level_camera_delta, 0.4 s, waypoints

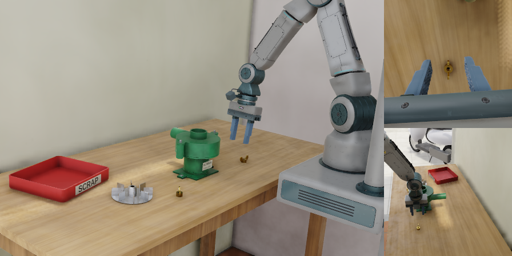R 194 481 1678, -11 99 -12, -73 0 68, 47. Base. Camera 574, 2 26 97, 100 -6 0

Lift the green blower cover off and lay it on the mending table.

R437436450479533524521 B500500500
